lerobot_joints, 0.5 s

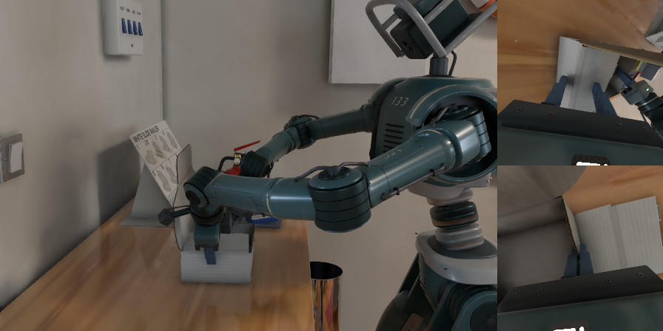R joints 73 35 -92 102 -128 74 -105, 509 -120 26, 38 0 -92, -2 -100 -1, 3. L joints 72 41 -82 85 -73 62 -147, 512 100 77, -1 -60 -80, -3 -80 60, 48. Torso joints 434. Base. Camera 387 1220 480, 4 -98 -19, -100 -5 1
{"right_j1.pos": 72.6, "right_j2.pos": 34.6, "right_j3.pos": -92.0, "right_j4.pos": 101.7, "right_j5.pos": -128.2, "right_j6.pos": 74.1, "right_j7.pos": -105.4, "right_grip.pos": 2, "left_j1.pos": 71.5, "left_j2.pos": 41.0, "left_j3.pos": -81.6, "left_j4.pos": 85.1, "left_j5.pos": -73.3, "left_j6.pos": 61.6, "left_j7.pos": -147.0, "left_grip.pos": 44, "t1.pos": 433.6, "forward.pos": 0.0, "left.pos": 0.0, "turn_left.pos": 0.0}

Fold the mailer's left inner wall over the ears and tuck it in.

{"right_j1.pos": 72.6, "right_j2.pos": 34.5, "right_j3.pos": -91.9, "right_j4.pos": 101.4, "right_j5.pos": -127.8, "right_j6.pos": 74.0, "right_j7.pos": -105.4, "right_grip.pos": 0, "left_j1.pos": 81.5, "left_j2.pos": 26.1, "left_j3.pos": -96.4, "left_j4.pos": 82.1, "left_j5.pos": -94.1, "left_j6.pos": 75.2, "left_j7.pos": -125.4, "left_grip.pos": 35, "t1.pos": 433.3, "forward.pos": -0.1, "left.pos": -0.1, "turn_left.pos": 0.0}
